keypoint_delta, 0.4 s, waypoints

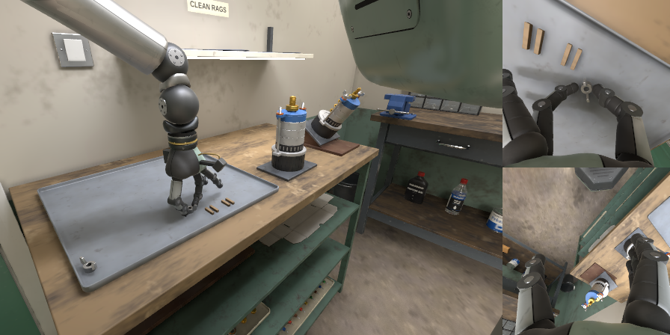R 393 -19 608, 0 100 0, -100 0 -1, 126, tips 0 -75 145, 23 74 147, 0 74 147, -23 74 147. L -140 321 504, 0 100 0, -40 0 -92, 20, tips 0 18 145, 23 -102 129, 0 -20 147, -23 -102 129. Base. Camera 343, 1 40 92, 100 -2 0

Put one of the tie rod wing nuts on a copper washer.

R500500500499500500499500500 L499502499508499517491499479t500492498i500506505m500513496r500506505 B500500500
